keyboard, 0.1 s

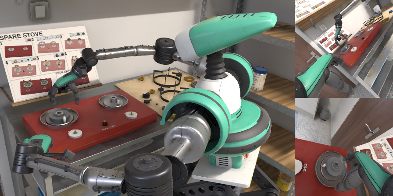R -313 591 1122, -1 100 3, -99 -1 -10, 78, tips 15 0 125, 24 93 126, 6 93 125, -10 40 66, -22 39 60. L -284 609 761, -6 92 39, 13 39 -91, 90, tips 15 6 125, 21 -99 126, 4 -99 125, -12 -100 122, -28 -99 104. Base. Camera 729, 2 44 90, 100 -5 0

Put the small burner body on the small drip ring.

R> d18 r2 w15 x10 middle 0 -2 0
